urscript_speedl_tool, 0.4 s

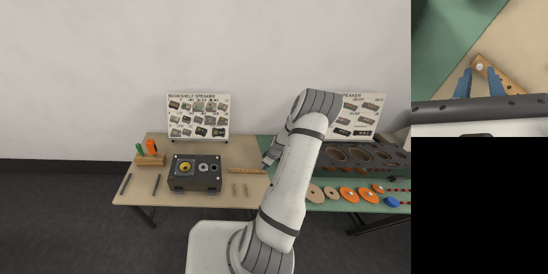R 387 752 493, 0 100 0, -73 0 -68, 26. Base. Head 2 44. Camera 816, 0 70 72, 100 0 0

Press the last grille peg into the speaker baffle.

speedl(in_tool([-0.003, 0.000, 0.023, 0.00, 0.00, 0.00]), a=5)
rq_move(195)
set_base([0.000, 0.000, 0.000])
set_head([0.00, 0.00])
